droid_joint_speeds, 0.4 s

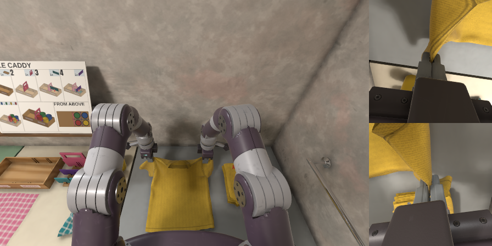R joints -11 50 5 93 0 32 -79, 503 -105 939, 0 0 -100, 100 -1 0, 7. L joints -1 47 9 93 0 31 -90, 507 178 941, 1 0 -100, -100 1 -1, 5. Torso joints 787. Base. Camera 33 0 1667, 72 0 -70, 0 -100 0

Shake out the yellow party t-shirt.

[0.00, 0.02, -0.01, -0.02, 0.00, 0.01, -0.01, 0.95, 0.00, 0.02, -0.01, -0.02, 0.00, 0.02, 0.00, 1.00, 0.000, 0.028, 0.000, 0.000]
